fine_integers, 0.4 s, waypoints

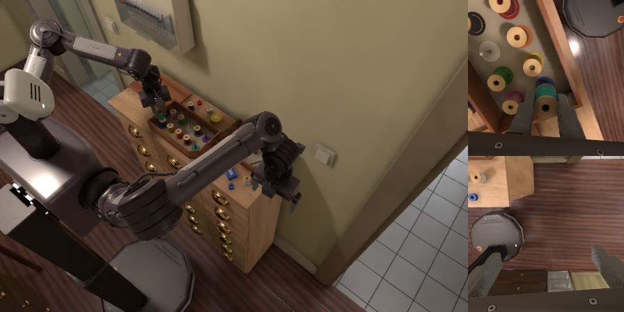R 349 -529 279, 0 0 -100, 0 -100 0, 110. L 486 88 108, 0 0 -100, -84 54 0, 25. Base. Camera -35 -699 1087, 44 35 -83, 59 -81 -2
34929,-52890,27899,-31403,-5,45,11000,48587,8765,10829,-15033,27580,32,2546,0,0,0

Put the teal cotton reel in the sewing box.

34875,-52953,27887,-31407,-2,37,11000,48118,-7172,10896,-11426,29306,-30,2300,-2,1,-5
